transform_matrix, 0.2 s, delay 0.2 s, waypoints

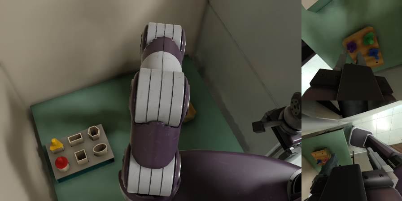R 229 -148 314, 0 0 -100, -91 -42 0, 94. L 376 186 126, 0 0 -100, 98 -18 0, 32. Base. Camera -141 208 1175, 48 -1 -88, 7 -100 5
right matrix: 0.419 -0.908 0.002 0.229 -0.908 -0.419 0.000 -0.148 0.001 -0.002 -1.000 0.314; gripper: 0.094
left matrix: 0.176 0.984 0.000 0.376 0.984 -0.176 0.002 0.186 0.002 0.000 -1.000 0.126; gripper: 0.032
base: 0.000 0.000 0.000

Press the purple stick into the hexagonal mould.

right matrix: 0.419 -0.908 0.002 0.229 -0.908 -0.419 0.000 -0.148 0.001 -0.002 -1.000 0.313
left matrix: 0.174 0.985 0.003 0.377 0.985 -0.174 -0.002 0.185 -0.001 0.003 -1.000 0.085
base: 0.001 -0.001 -0.001
